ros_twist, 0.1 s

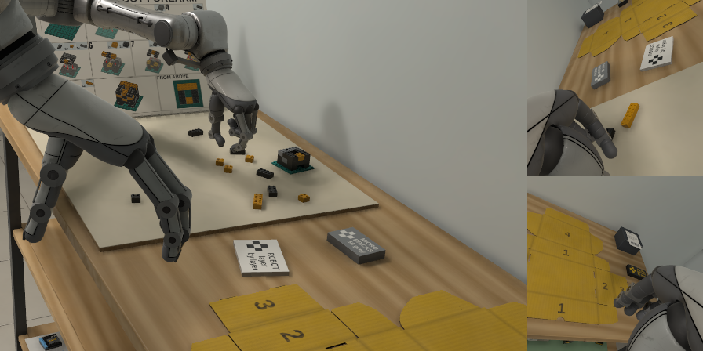R 492 -400 280, 0 0 -100, 100 0 0, 104, tips 9 -10 133, 25 112 135, 7 113 135, -11 113 131. L 570 362 76, -1 -5 -100, -73 68 -3, 12, tips 16 -30 122, 18 -71 124, 7 -47 80, -11 -43 71. Base. Camera 619 -997 598, 2 92 -39, 100 2 8

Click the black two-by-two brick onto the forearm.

right_twist: {linear: {x: 0.000, y: 0.000, z: 0.000}, angular: {x: 0.00, y: 0.00, z: 0.00}}
right_gripper: {position: 0.104}
right_thumb: {thumb_x: 0.000, thumb_y: 0.000, thumb_z: 0.000}
right_index: {index_x: 0.000, index_y: 0.000, index_z: 0.000}
right_middle: {middle_x: 0.000, middle_y: 0.000, middle_z: 0.000}
right_ring: {ring_x: 0.000, ring_y: 0.000, ring_z: 0.000}
left_twist: {linear: {x: -0.076, y: -0.069, z: -0.003}, angular: {x: 0.00, y: 0.01, z: -1.29}}
left_gripper: {position: 0.013}
left_thumb: {thumb_x: 0.000, thumb_y: 0.000, thumb_z: 0.000}
left_index: {index_x: 0.000, index_y: 0.000, index_z: 0.000}
left_middle: {middle_x: 0.000, middle_y: 0.000, middle_z: 0.000}
left_ring: {ring_x: 0.000, ring_y: 0.000, ring_z: 0.000}
cmd_vel: {linear: {x: 0.000, y: 0.000}, angular: {z: 0.00}}
